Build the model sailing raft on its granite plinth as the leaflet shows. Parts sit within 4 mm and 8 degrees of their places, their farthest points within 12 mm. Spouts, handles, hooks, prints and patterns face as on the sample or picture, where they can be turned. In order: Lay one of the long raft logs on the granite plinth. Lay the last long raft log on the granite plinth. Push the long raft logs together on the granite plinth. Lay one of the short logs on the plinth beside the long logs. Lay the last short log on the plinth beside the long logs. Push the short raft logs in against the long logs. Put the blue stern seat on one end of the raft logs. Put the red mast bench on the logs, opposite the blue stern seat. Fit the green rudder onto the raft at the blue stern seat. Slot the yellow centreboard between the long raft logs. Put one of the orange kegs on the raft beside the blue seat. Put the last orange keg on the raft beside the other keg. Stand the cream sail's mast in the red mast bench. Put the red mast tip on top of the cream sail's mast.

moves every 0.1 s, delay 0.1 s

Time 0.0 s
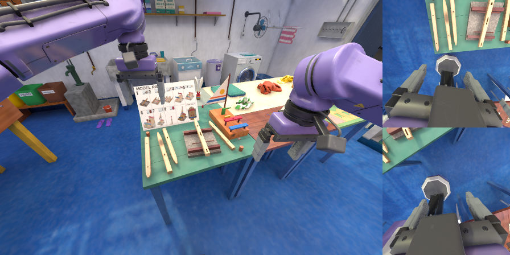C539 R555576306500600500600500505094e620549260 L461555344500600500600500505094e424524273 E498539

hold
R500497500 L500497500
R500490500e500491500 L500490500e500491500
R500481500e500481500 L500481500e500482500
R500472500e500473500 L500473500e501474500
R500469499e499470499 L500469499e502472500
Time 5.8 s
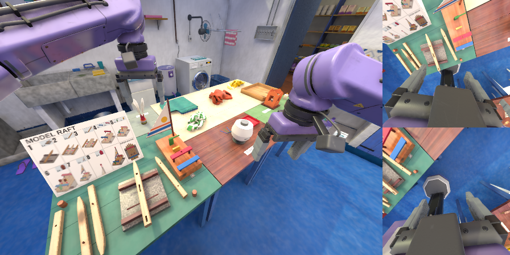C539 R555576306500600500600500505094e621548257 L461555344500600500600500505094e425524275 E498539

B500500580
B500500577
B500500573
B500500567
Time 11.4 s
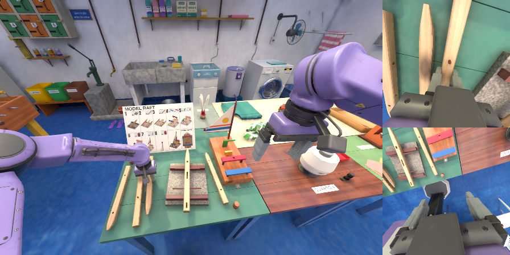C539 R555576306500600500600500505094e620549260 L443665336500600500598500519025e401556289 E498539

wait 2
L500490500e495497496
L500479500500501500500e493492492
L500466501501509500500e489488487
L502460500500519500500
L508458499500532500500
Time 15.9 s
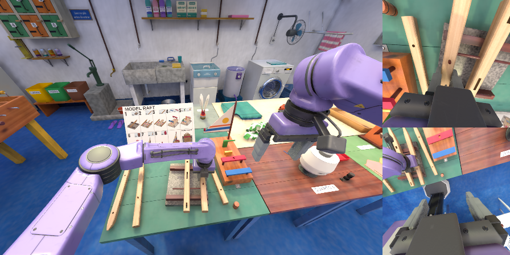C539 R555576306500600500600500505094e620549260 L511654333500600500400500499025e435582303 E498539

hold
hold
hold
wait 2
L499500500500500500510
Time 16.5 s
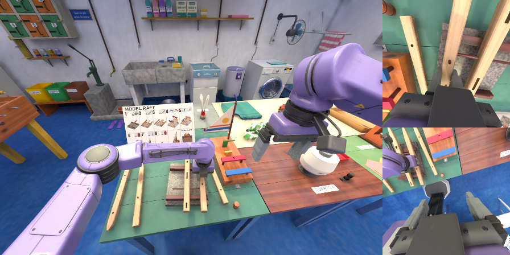C539 R555576306500600500600500505094e620549260 L511654333500600500400500499025e434582303 E498539

hold
hold
hold
L500495500
L500486500e499494500
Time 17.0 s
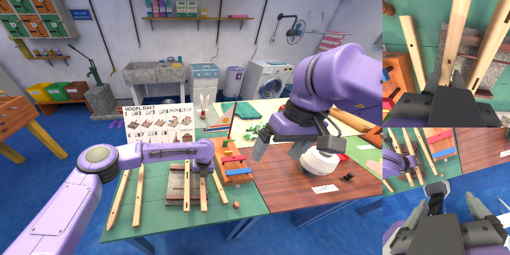C539 R555576306500600500600500505094e620549260 L510654333500600500400500499035e434582303 E498539

L497475499500499500500e493488499
L490465498500498500500e486481498
L475465496500497500500e472479496
L454474493500496500500e453482492
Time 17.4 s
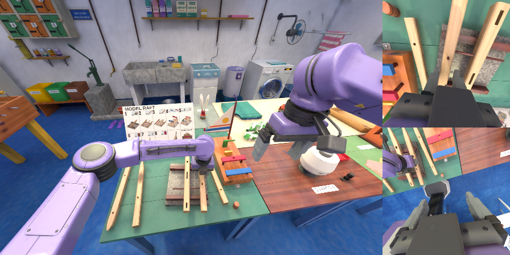C539 R555576306500600500600500505094e620549260 L509648333500600500400500498035e432578303 E498539

L436488490499495500500e439490487
L426498489499495500500e431497481
L423505488499495500500e430501475
L422508488499495501500e433503470
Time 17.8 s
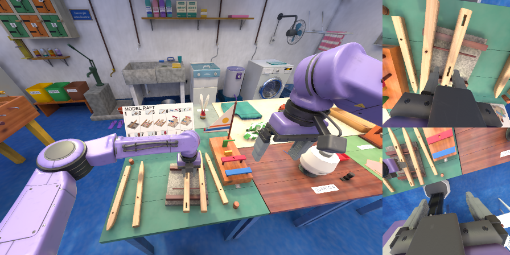C539 R555576306500600500600500505094e620549260 L492641330500600501400500493035e415574300 E498539

L423510488499495501506e436506465
L423511488500495501500
L423513489499495501500
L423515489499496501500
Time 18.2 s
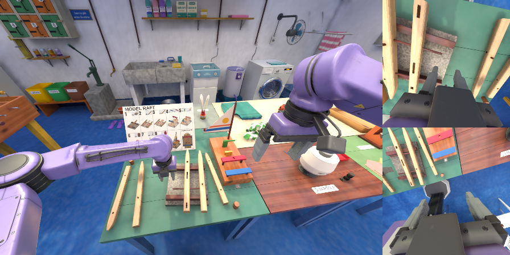C539 R555576306500600500600500505094e620549260 L467644327500600500401500487041e393576289 E498539

L426516490499496500500e453513450
L430518490500496500500
L443520492500496501500
L463522494500496501500
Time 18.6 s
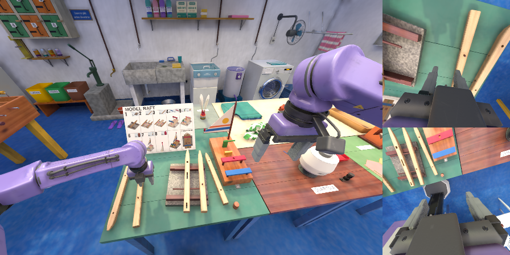C539 R555577306500600500600500505094e620549260 L444649323501600500402501483041e377579273 E498539

L482519497
L494513499
hold
hold
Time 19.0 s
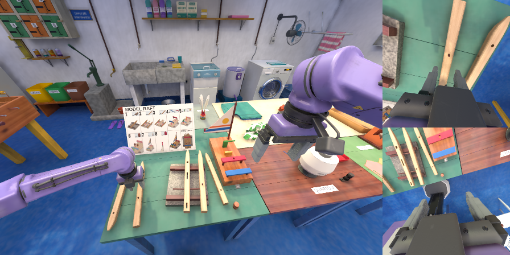C539 R555577306500600500600500505094e620549260 L434656322500600500402500479041e373582267 E498539

hold
hold
hold
hold
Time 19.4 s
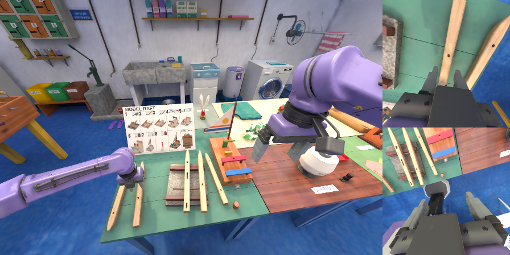C539 R555577306500600500600500505094e620549260 L434656322500600500402500479041e373582267 E498539

L500506500
L500512500
L500519500
L500521500
L500521500
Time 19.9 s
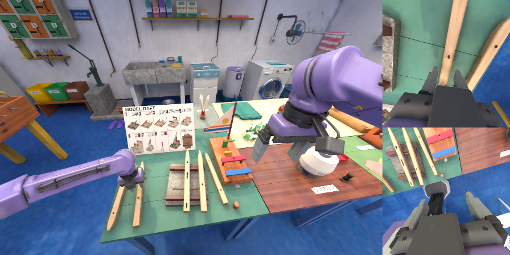C539 R555577306500600500600500505094e620549260 L434659322500600500402500479041e374583268 E498539

L500518500
L500513500
hold
hold
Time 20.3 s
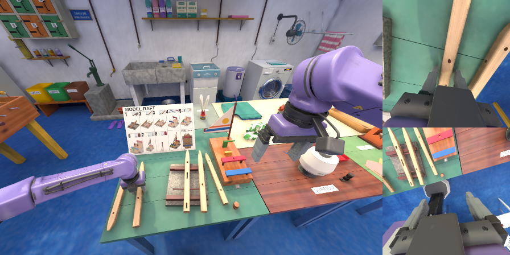C539 R555577306500600500600500505094e620549260 L434666322500600500402500479041e375585269 E498539

hold
hold
L500500500500500500460
hold
hold
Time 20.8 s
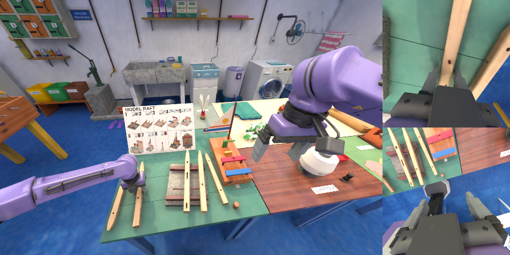C539 R555577306500600500600500505094e620549260 L434666322500600500402500479028e375585269 E498539

hold
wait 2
L500491500e498501497
L501481500
L503470500500501500500
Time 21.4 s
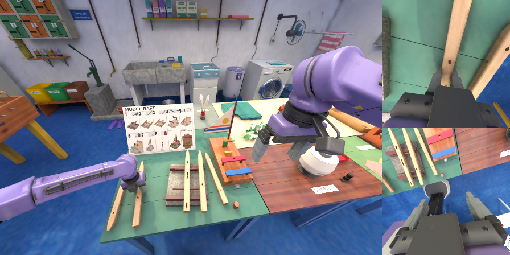C539 R555577306500600500600500505094e620549260 L434665322500600500402500479025e375585269 E498539

L507465501
L519469503499503500500
L532476505499504500500
L540483507499505500500
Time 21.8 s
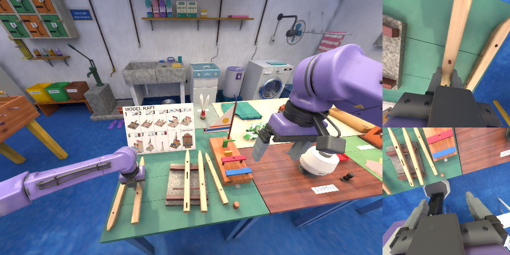C539 R555576306500600500600500505094e620549260 L438654323500600500402500481025e375582269 E498539

L544487509500505500500e525495532
L548486512500506500500
L551486514501506500500
L549486514501506500500
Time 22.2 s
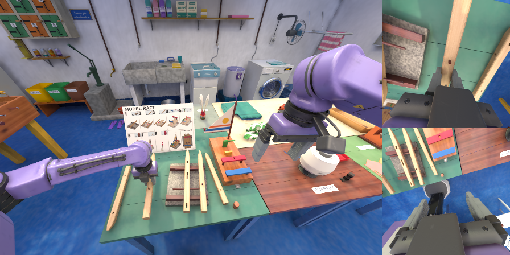C539 R555576306500600500600500505094e620549260 L452650326499600499401499487025e382579279 E498539

L543489514500506499500
L539498513500506499500e531503524
L534509513500507499500
L525518509
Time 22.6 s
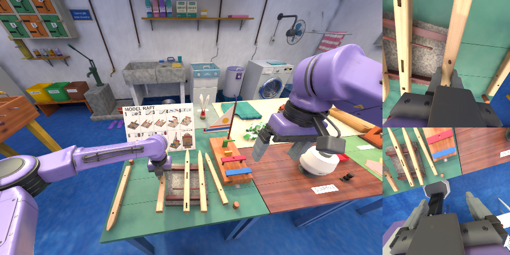C539 R555576306500600500600500505094e620549260 L466647330500600499400500494025e393577289 E498539

L513522505501504500500
L505517502
hold
hold
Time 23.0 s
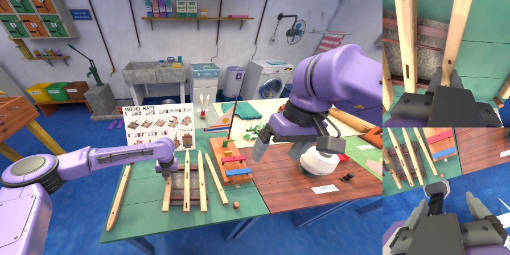C539 R555576306500600500600500505094e620549260 L471653332499600500400499498025e399581293 E498539

hold
hold
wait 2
L502501499
L505502499
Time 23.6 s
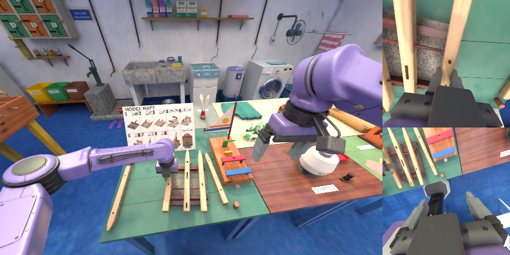C539 R555576306500600500600500505094e620549260 L471654332500600500400500498025e399581293 E498539

L509502500
L510501500
L508500500
hold
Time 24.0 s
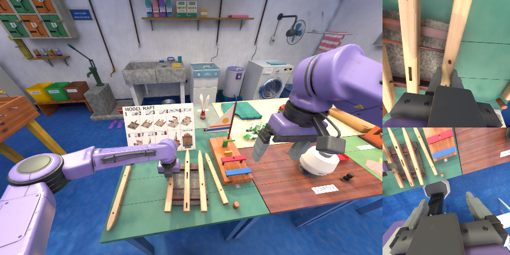C539 R555576306500600500600500505094e620549260 L474654332499600500400499498025e401581294 E498539

hold
hold
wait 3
R497503501500497501500 L500500500499500500510
R494508503500492502500 L500498500
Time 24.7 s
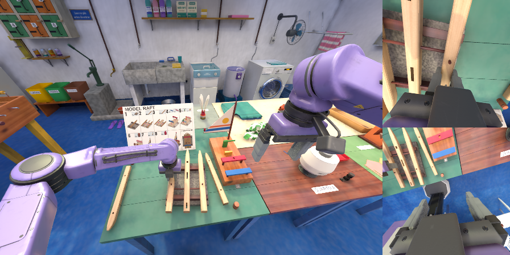C539 R555576306500600500600500505094e620549260 L474654332500600500400500498025e402581295 E498539

R487522507500485503500 L500490500
R480536510501478505500 L500481500500498499500
R473551514501471507500 L500472500500487497500e492488495
R469561516503465508500 L500469501500476494500
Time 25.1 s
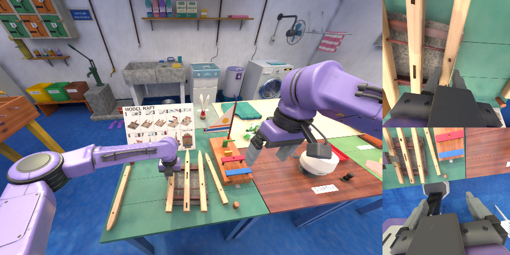C539 R551584308496600500597504522094e620551263 L474651332500600500400500497035e402580295 E498539

R466566517504462509500 L498475502499468493500
R465568517505461509491e497531527 L494483504498465492500
R464569517506461509500e494532528 L490493502497465492500
R464569518506462510500e492533528 L487498498496465492540
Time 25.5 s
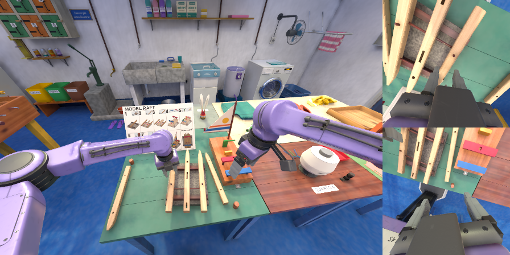C539 R540605314487599500579511560085e619559271 L473643333508600500407508463035e398575292 E498539

R464569518507462510500e490532527 L487499491495466492540
R464569518509462510500e487534527 L487497486495467493540
R464569517510462510500e486537526 L489497482494467493516
R466568516511463509500 L491500480493466493500
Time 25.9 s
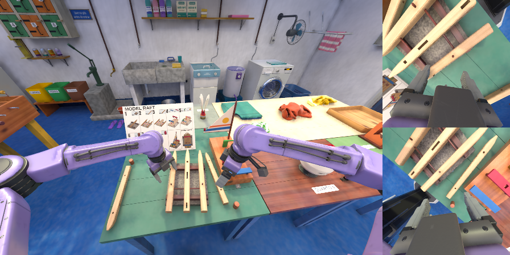C539 R528627320477597499546512588085e616569281 L469642330517599500429512431084e391574287 E498539

R471564514511466509500 L493506482492462491500
R478558511510470508500 L495513485490459490500e480508481
R486546507508477506500 L497522490488457490500e484513485
R493534503506484504500 L500528494487459490500
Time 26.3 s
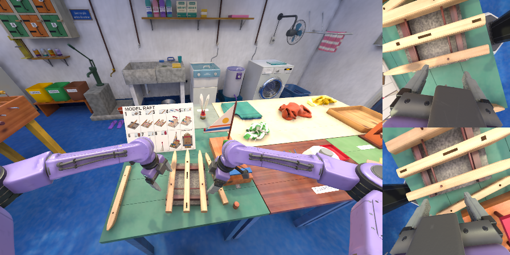C539 R519648324468595499509504600085e611581288 L467644325527596501466510406084e384574280 E498539

R498520501 L501529498490469493500
R499510501 L501525499493480496500
R497503500 L503516500
R494501500 L506509500499496499500
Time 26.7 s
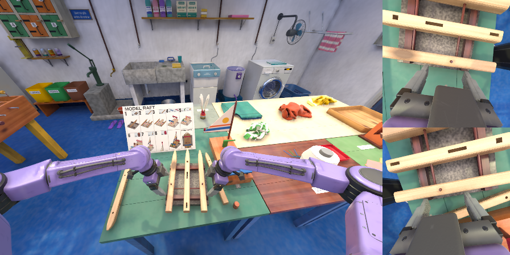C539 R518654325466594499499500600085e610586288 L467653324534594500500500400084e382578278 E498539

R491500500 L510503500
R489500500 L512501500
R486499500 L514500500
R485499500 L516499500
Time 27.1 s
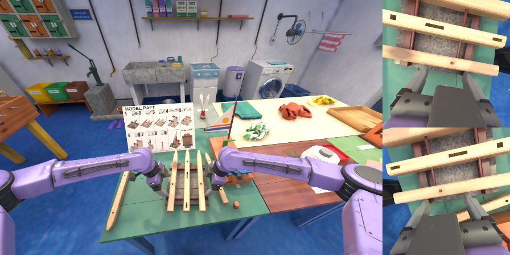C539 R515654325466594499499500600085e609585290 L470654324534594501502500400084e383579280 E498539

R484499500 L517499500
R483500500e491503508 L517499500
R483500499 L517500500e509503509
R483500499 L517500500
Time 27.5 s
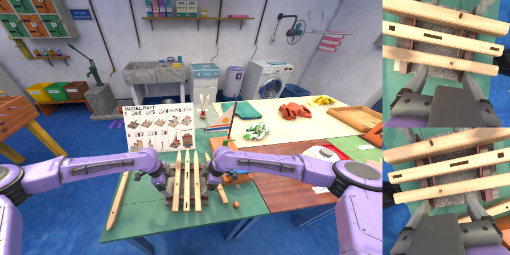C539 R511654325466594499498500600085e605585293 L475654324534594501502500400084e386578283 E498539

R484500499 L516500500
R485500500 L515500500
R487499500 L513500500
R489499500 L511500500
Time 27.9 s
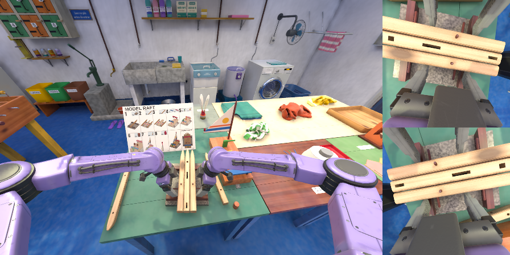C539 R506655325466594499498500600085e602586296 L480655324534594501502500400084e390579286 E498539

L510499500
hold
hold
hold
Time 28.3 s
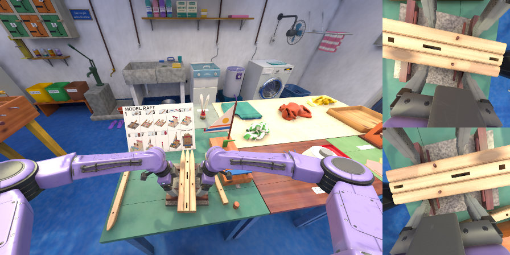C539 R506655325469595499498500600085e600586297 L480655325532595501502500400084e391578287 E498539

R488499498 L513499498
R486499498 L515499498
R485498498
R485498498
hold
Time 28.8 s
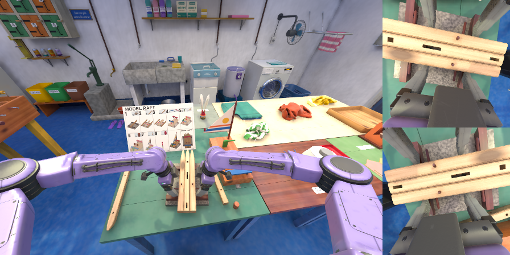C539 R506655325470595500498500600085e600585297 L480655325530595501502500400084e392578288 E498539

hold
R491499499 L509499499
R498498500 L502498500
R502492500e512503492 L497493500
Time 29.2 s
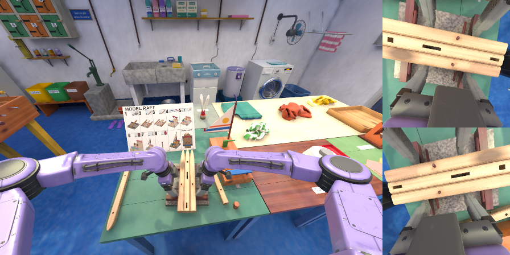C539 R506655325470595500498500600085e599585297 L480655325530595501502500400084e392578288 E498539

R507485500e515499490 L493487500500501496500
R516474500501503504500e520494485 L487478499503509500500
R526464500501505504500e529487478 L479472498506518503500
R542459500501508505500e541488464 L462476495509529507500
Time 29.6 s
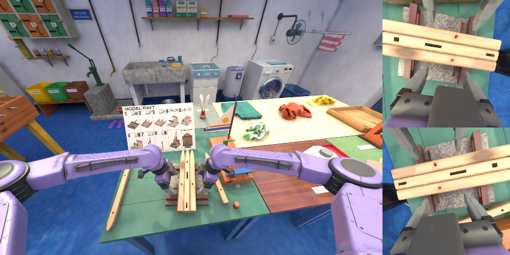C539 R509649325466594500500500600085e603584295 L478650324533594501497502400084e389577285 E498539

R557459500501510505500 L443484493511537509500
R568461500501511505500 L428494492511543511500e466504461
R572462500501512505500 L420501491510545511460e465508455
R574462500501512505500 L418506492509546511460e468511454
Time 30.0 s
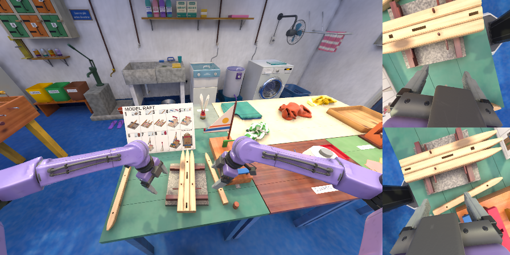C539 R526636326460592506511498599085e617581281 L459645323524597501457511410084e380575276 E498539

R574462500501511506500 L420509492507545511460e473511456
R575463500501511506500 L429510494506540510500
R574466500501511506500 L440510495504534510500
R570475500500512507500 L451510497503528508460
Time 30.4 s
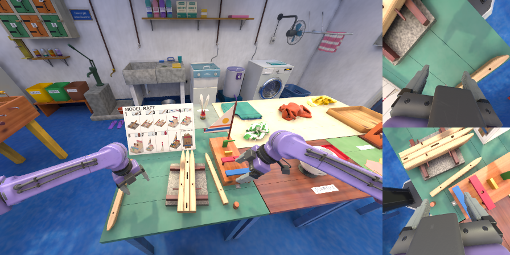C539 R550625326455589513524498597085e629580258 L435648320513599500419511442066e371579262 E498539

R563488500500511507500 L457510497502525507490
R544504501500509506500 L456511498501525507500
R524515500500506504500 L455513498501526507500
R508515500 L463514499501524506500
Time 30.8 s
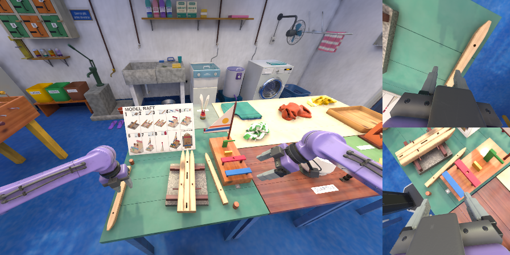C539 R569621326451585519535500594085e632582242 L420651319505600500405505469041e368581254 E498539

R501510500 L474515499500519505500
R500504500500501500500 L487511500500511503500
hold
hold
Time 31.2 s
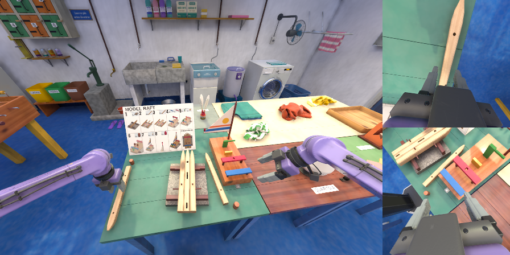C539 R570624326450584520537500593085e633583239 L412656319500600500401500488041e367582251 E498539

hold
hold
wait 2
L500506499
L499512499
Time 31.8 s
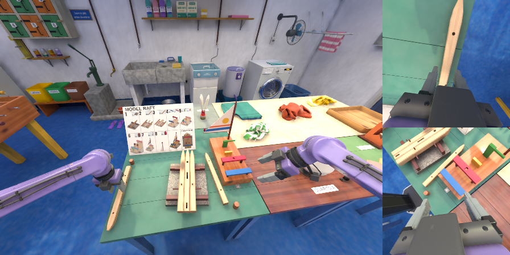C539 R570624326450584520537500593085e632583239 L412656319500600500401500489041e367582251 E498539

L499519499
L499522500
L500521500
L500518500
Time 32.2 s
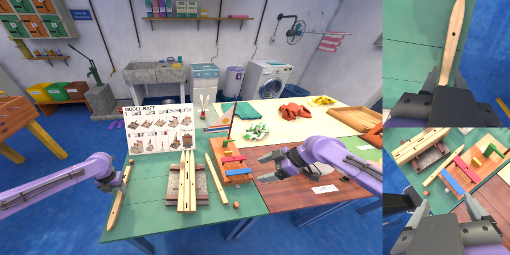C539 R570624326450584520537500593085e632583239 L412661319500600500401500489041e367583252 E498539

L500512500
hold
hold
hold
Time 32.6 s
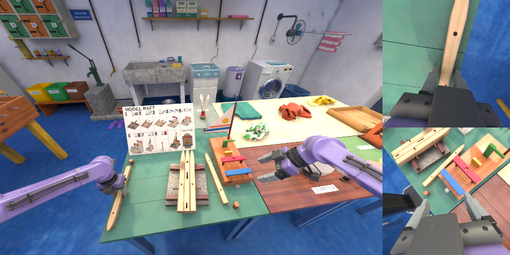C539 R570624326450584520537500593085e632583239 L412666319500600500401500489041e367584253 E498539

hold
L501500500500500500460
hold
hold
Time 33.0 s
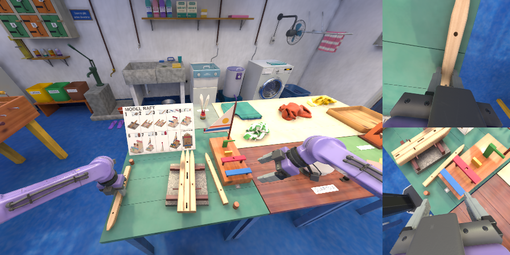C539 R570624326450584520537500593085e632583239 L412666319500600500401500489025e367584253 E498539

L500500500
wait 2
L500490500
L500479500500499500500e498499493
L500466500500491500500
L501459500500481500500
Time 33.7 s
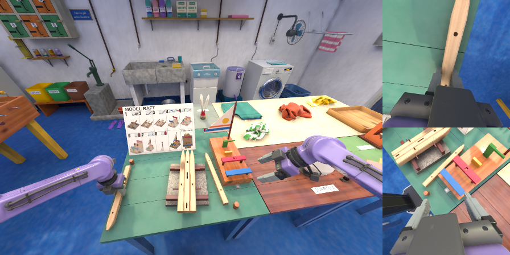C539 R570624326450584520537500593085e632583239 L412663319500600500401500489025e367583252 E498539

L507454502500468500500
L516454504500458500500
L527456506500452500500
L535459507500449500500
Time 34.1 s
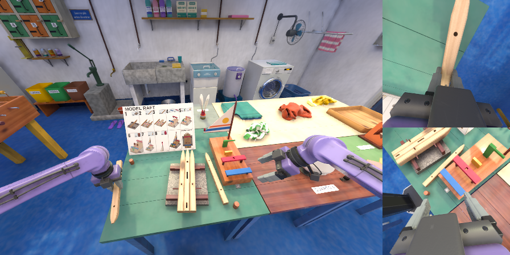C539 R570624326450584520537500593085e632583239 L414649319500600500408500460025e367580251 E498539

L540462508500448500500
L543465509500447500500e515482532
L545468510500447500500e518478533
L547472510500447500500e522477535
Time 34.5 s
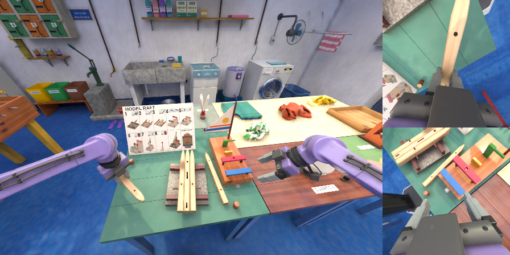C539 R570624326450584520537500593085e632583239 L426636322500600500445500416025e370574259 E498539

L548478510500447500500
L548483510500447499500
L548490510500449499500
L546496510500451499500e531478530
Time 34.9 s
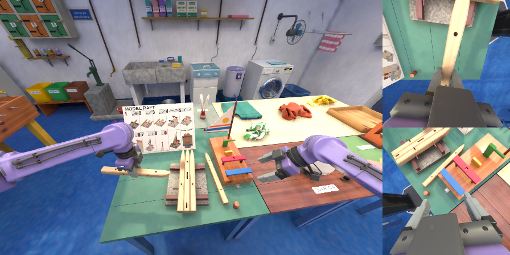C539 R570624326450584520537500593085e632583239 L441628325500600500502500400025e378566271 E498539

L540500509500458500500e529483526
L534503508501464500500e526488522
R500500500 L533507507501465500500
L534510508501462499500
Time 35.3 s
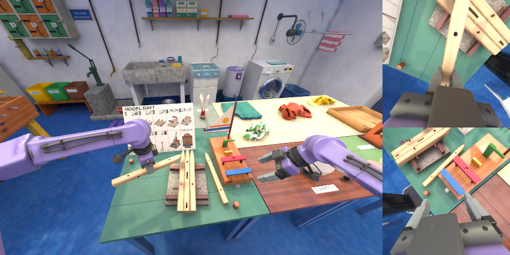C539 R570624326450584520537500593085e632583239 L455628328500600500550500413025e388560280 E498539

L536516508501456499500
L535521508501452499500e534492520
L528530506500449499500e530497518
L518537504500450499500e524502515
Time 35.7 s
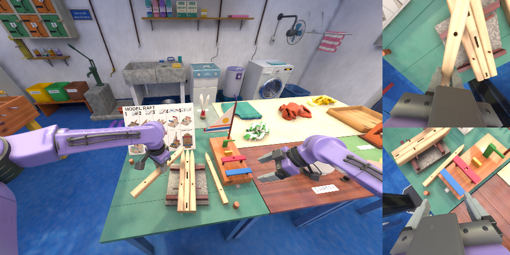C539 R570624326450584520537500593085e632583239 L466632331500600501584501445025e398555287 E498539

L509541502500457499500e517506512
L503541501501467500500e512508510
L500537500500480500500e508512509
L500532499500490500500
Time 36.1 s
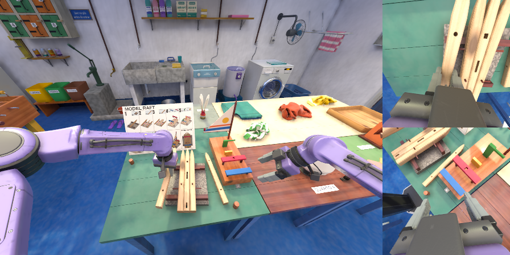C539 R570624326450584520537500593085e632583239 L471644332500600501600500493025e405557291 E498539

L500521499
hold
hold
hold
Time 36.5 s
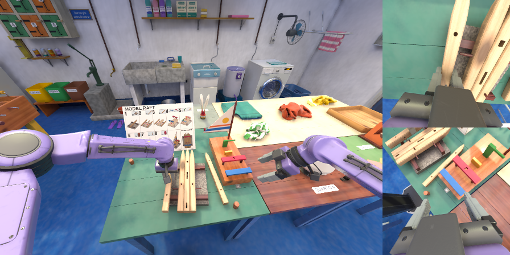C539 R570624326450584520537500593085e632583239 L471653332500600501600500501025e407560293 E498539

hold
hold
L500500500
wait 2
L501501500
L503502500
L505503500
L507502500
